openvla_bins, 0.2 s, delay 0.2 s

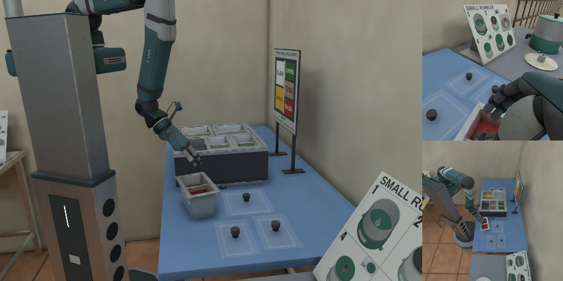R -54 65 1039, 49 73 48, 37 32 -87, 30, tips 15 25 124, 24 69 125, 6 70 126. Base. Camera 1326, -4 -95 -30

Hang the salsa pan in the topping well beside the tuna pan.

128 139 132 129 128 128 79 128 128 128 128 128 128 128 128 128 128 128 128
